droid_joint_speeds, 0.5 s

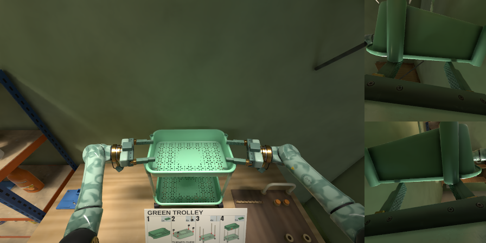R joints 26 39 -27 74 148 -77 -73, 487 -201 1226, 26 95 -17, -97 25 -7, 84. L joints 22 1 16 78 113 -114 -47, 489 134 1226, 24 -95 -17, 97 24 7, 84. Torso joints 638. Base. Head 0 38. Camera 92 1 1689, 79 0 -61, 0 -100 0

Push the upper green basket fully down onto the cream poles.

[0.03, 0.02, -0.05, -0.01, 0.01, -0.01, 0.13, 0.23, 0.01, 0.04, -0.05, 0.00, 0.01, 0.00, 0.14, 0.24, 0.000, 0.000, 0.000, 0.000, 0.00, 0.00]
